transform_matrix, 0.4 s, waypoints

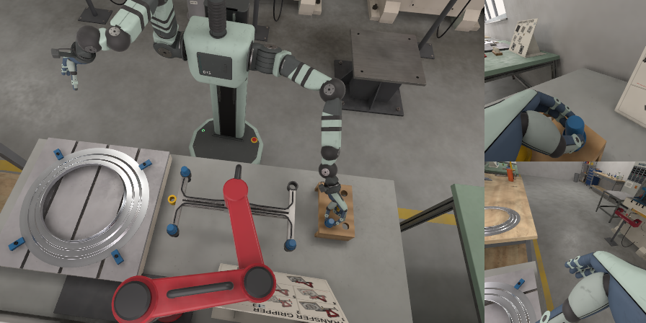R 440 -397 479, 51 -26 -82, -64 -75 -16, 81, tips 13 -10 103, 18 89 104, 3 90 105, -11 90 102. L 614 575 116, 71 -20 -67, -27 -96 -1, 20, tips 12 -21 105, 20 -54 105, 5 -53 105, -8 -34 52. Base. Camera 977 260 1201, -45 -6 -89, -20 98 3
right matrix: 0.575 -0.640 0.510 0.440 -0.606 -0.752 -0.259 -0.397 0.549 -0.160 -0.820 0.479; gripper: 0.081; thumb: 0.013 -0.010 0.103; index: 0.018 0.089 0.104; middle: 0.003 0.090 0.105; ring: -0.011 0.090 0.102
left matrix: 0.644 -0.274 0.715 0.614 -0.190 -0.962 -0.198 0.575 0.741 -0.008 -0.671 0.116; gripper: 0.020; thumb: 0.012 -0.021 0.105; index: 0.020 -0.054 0.105; middle: 0.005 -0.053 0.105; ring: -0.008 -0.034 0.052
base: 0.000 0.000 0.000

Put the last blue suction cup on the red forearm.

right matrix: 0.575 -0.640 0.510 0.440 -0.607 -0.752 -0.258 -0.397 0.549 -0.161 -0.820 0.479
left matrix: 0.644 -0.274 0.715 0.613 -0.190 -0.962 -0.198 0.574 0.741 -0.009 -0.671 0.161; gripper: 0.005; thumb: 0.014 -0.034 0.102; index: 0.019 -0.047 0.104; middle: 0.005 -0.048 0.104; ring: -0.008 -0.034 0.050
